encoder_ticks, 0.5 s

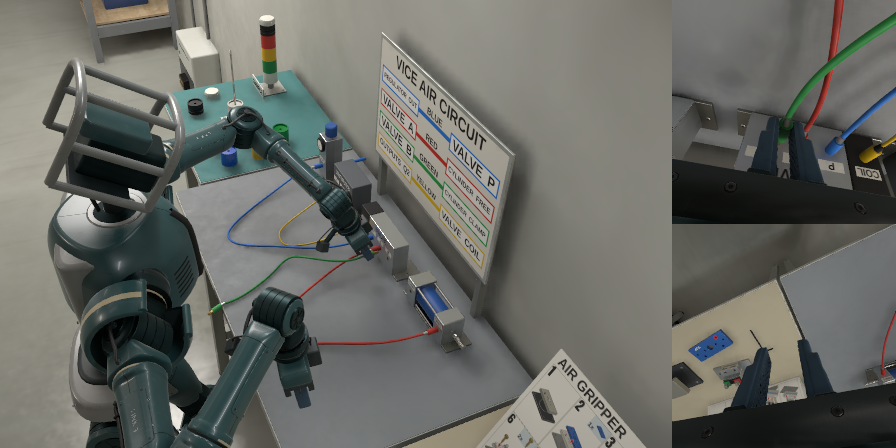R joints 130 87 -99 132 -73 105 -133, 305 -339 300, 15 0 -99, 0 100 0, 30. L joints 86 39 -106 93 59 -63 76, 571 203 67, 43 8 -90, -18 98 0, 12. Torso joints 446. Base. Camera 195 -1023 1269, 18 74 -65, 98 -22 1
3528,3039,919,3553,1213,3246,537,30,3027,2492,847,3107,2725,1327,2911,12,446,0,0,2048

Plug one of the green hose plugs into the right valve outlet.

3529,3039,919,3553,1213,3246,537,30,3003,2441,853,3038,2723,1342,2902,0,446,0,0,2048
